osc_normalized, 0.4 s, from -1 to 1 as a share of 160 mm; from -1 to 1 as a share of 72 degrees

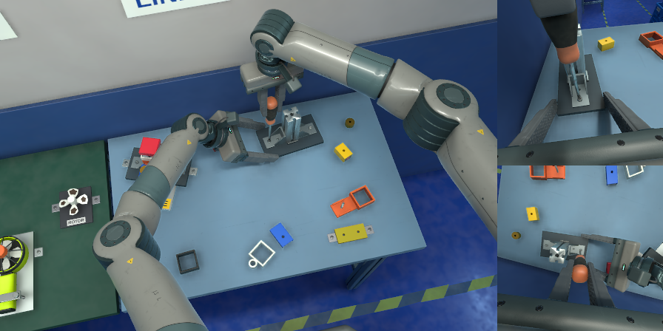R 736 56 185, 0 0 -100, -12 99 0, 27. L 735 67 19, 8 -74 -67, -99 -11 0, 94. Base. Camera 154 213 1123, 43 -7 -90, -22 -98 -3

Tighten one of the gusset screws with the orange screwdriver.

[-0.002, -0.003, -0.052, -0.001, 0.001, -0.231, 0.74, 0.000, 0.000, 0.000, 0.000, 0.000, 0.000, -0.37, 0.000, 0.000, 0.000]
